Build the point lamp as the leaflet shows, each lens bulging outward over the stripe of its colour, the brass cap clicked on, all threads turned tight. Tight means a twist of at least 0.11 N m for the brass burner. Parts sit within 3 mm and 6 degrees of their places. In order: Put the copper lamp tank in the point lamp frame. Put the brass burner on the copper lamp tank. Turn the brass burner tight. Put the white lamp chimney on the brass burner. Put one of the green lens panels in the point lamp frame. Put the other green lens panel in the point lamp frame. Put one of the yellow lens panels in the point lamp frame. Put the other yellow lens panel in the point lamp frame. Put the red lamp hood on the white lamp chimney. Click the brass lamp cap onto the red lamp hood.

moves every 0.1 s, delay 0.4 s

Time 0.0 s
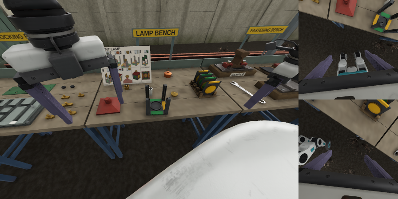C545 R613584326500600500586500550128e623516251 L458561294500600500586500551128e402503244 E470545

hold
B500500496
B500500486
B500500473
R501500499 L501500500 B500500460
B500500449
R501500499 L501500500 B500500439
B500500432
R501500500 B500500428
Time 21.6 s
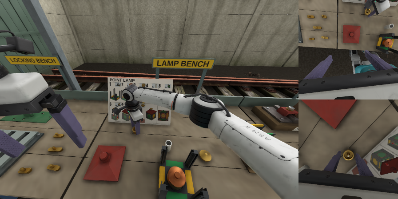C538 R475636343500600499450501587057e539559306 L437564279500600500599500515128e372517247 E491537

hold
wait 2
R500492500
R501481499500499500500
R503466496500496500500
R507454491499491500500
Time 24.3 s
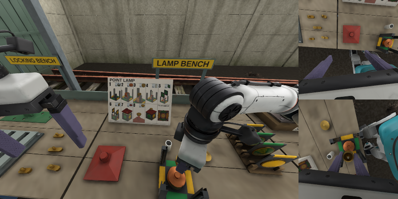C538 R523598283499600501454500411041e595546299 L437564279500600500599500515128e372517247 E491537

R499504501500497500500
R499509501500493500500
R500516500500487500500
R500523500501482500500
R500527500501482500500
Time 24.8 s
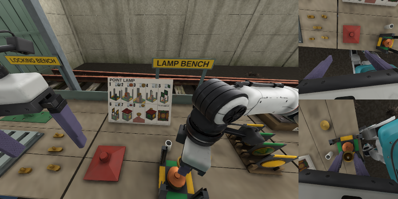C538 R524599282500600500457500410041e596546298 L437564279500600500599500515128e372517247 E491537

R500529500500485500500
R500531500500491500500
R500530500
R500523500500499500500
R500515500
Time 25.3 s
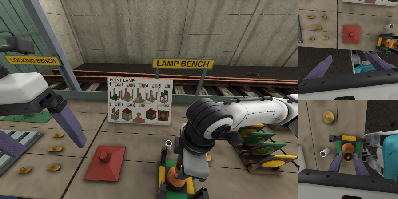C538 R523610283500600500483500401041e596553297 L437564279500600500599500515128e372517247 E491537

R500510500
R500508500
R500505500
hold
hold
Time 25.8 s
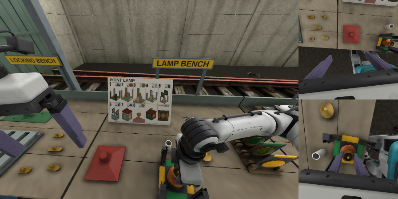C538 R523623283500600500489500401041e597561295 L437564279500600500599500515128e372517247 E491537

R499505500500512500500
R499506500500526500500
R499506500500541500500
R499506500500552500500
R499506501500556500500
R500506501500557500500
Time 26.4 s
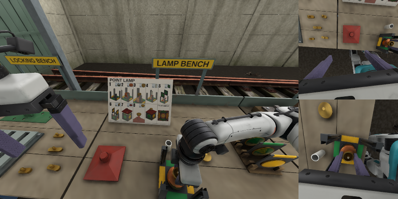C538 R524624283500600500482500402041e597562295 L437564279500600500599500515128e372517247 E491537

R500506501500558500500
R500506501500558500500
R500506501500558500500
R500506501500558500500
R500506501499557500500e500508497
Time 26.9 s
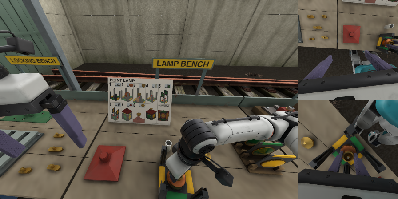C537 R523624283500600500411500455041e597566294 L437564279500600500599500515128e372517247 E491537

R500506501499557500500
R500506501500558500500
R501506501500558500500e502502498
R501506501499558500500e503499498
R501506500499558500500e502505496
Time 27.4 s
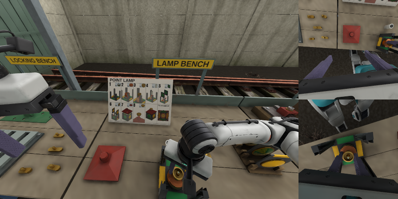C537 R523624283500600500412500548041e597570293 L437564279500600500599500515128e372517247 E491537

R501506500500558500500e501508496
R501506500499557500500e502500499
R501506500499557500500e502500499
R501506500499558500500e501506496
R501506500499558500500e502501498
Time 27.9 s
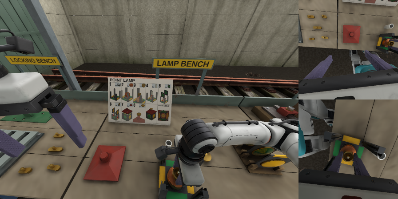C537 R523624283500600500512500599041e597571292 L437564279500600500599500515128e372517247 E491537

R500506499499558500500e502500499
R500506499499558501500e501506496
R500506499499557501500e502501498
R500506499499557501500e502500498
R500506499499556501500e501505496
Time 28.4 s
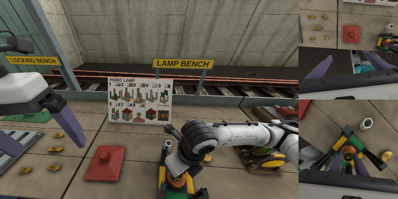C538 R523625283500600501593500537041e597571292 L437564279500600500599500515128e372517247 E491537

R500504499500548500500e500508497
R500503500500537500513
R500502500500521501500
R500502500500508501500
hold
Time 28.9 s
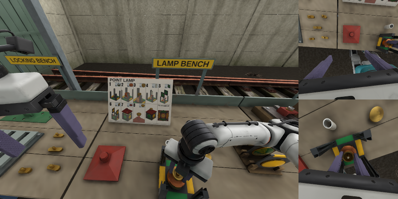C538 R524625283500600501577500436041e597572292 L437564279500600500599500515128e372517247 E491537

R500502500500500500500
hold
R499500500500498500500
R499499500500488500500
R500499500500475500500
